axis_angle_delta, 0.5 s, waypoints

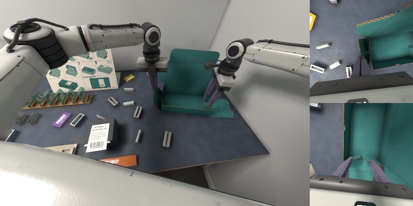R 559 -194 79, -3 1 -100, 100 4 -3, 73. L 544 102 112, 1 -7 -100, 9 -99 7, 2. Base. Head 12 52. Camera 140 17 506, 60 13 -79, 21 -98 0

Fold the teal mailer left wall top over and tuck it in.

right position: -0.2 -0.5 -2.1; rotation: -0.44 0.89 0.09 1.5; gripper: 7.5
left position: 0.5 -3.4 0.9; rotation: 0.99 0.14 0.03 5.2; gripper: 0.0
base: 0.0 0.0 0.0
head: -0.1 -0.1
